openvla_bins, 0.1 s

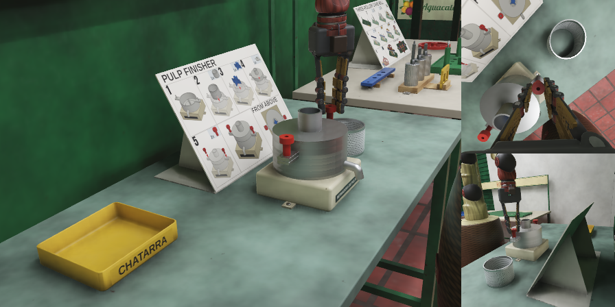R 232 -116 1173, 6 92 38, 97 -14 21, 27. Base. Camera 510, -5 -93 -37

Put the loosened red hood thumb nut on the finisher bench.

128 127 127 128 127 128 34 128 128 128
